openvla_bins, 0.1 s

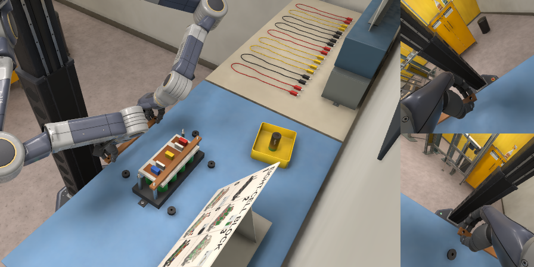R -281 70 1015, -5 68 73, -82 -45 36, 13, tips 14 31 125, 24 58 126, 5 58 125, -10 40 59, -21 39 54. L -160 -53 1137, -5 68 73, 82 44 -36, 13, tips 15 -32 124, 23 -59 125, 6 -59 125, -10 -40 59, -21 -40 54. Base. Camera 889, 5 -68 -73

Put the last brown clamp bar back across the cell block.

139 126 116 128 128 128 0 128 128 128 128 128 128 128 128 128 128 128 127 128 128 128 138 126 116 128 128 128 0 128 128 128 128 128 128 128 128 128 128 128 128 128 128 128 128 128 128
